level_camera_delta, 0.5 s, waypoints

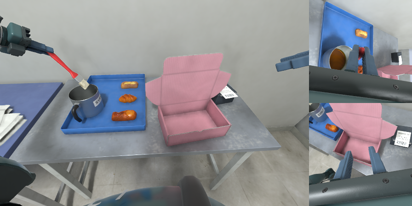R 330 155 316, -51 64 57, 75 1 66, 34. L -422 209 533, 47 61 64, 84 -54 -10, 10. Base. Camera 530, 0 68 74, 100 0 0

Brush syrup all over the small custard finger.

R500500500 L481500456500493500490 B513518468
